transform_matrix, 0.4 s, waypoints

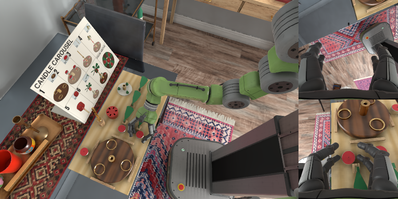R 454 -41 42, 23 67 -71, 95 -32 0, 45, tips 18 -30 147, 18 31 146, -18 31 146, -18 -31 146. L 418 298 201, 3 -1 -100, -60 -80 -1, 126, tips 18 74 147, 18 -74 147, -18 -74 147, -18 74 147. Base. Camera 405 187 894, 3 -44 -90, -99 -13 4
right matrix: 0.228 0.947 0.228 0.454 0.668 -0.322 0.671 -0.041 0.708 -0.001 -0.706 0.042; gripper: 0.045; thumb: 0.018 -0.030 0.147; index: 0.018 0.031 0.146; middle: -0.018 0.031 0.146; ring: -0.018 -0.031 0.146
left matrix: 0.800 -0.600 0.025 0.418 -0.600 -0.800 -0.008 0.298 0.025 -0.009 -1.000 0.201; gripper: 0.126; thumb: 0.018 0.074 0.147; index: 0.018 -0.074 0.147; middle: -0.018 -0.074 0.147; ring: -0.018 0.074 0.147
base: 0.000 0.000 0.000

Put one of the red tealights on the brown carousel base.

right matrix: 0.228 0.946 0.228 0.454 0.668 -0.323 0.670 -0.041 0.708 -0.001 -0.706 0.042; gripper: 0.033; thumb: 0.018 -0.023 0.147; index: 0.018 0.026 0.146; middle: -0.018 0.026 0.146; ring: -0.018 -0.026 0.146
left matrix: 0.800 -0.600 0.025 0.418 -0.600 -0.800 -0.009 0.298 0.025 -0.008 -1.000 0.201
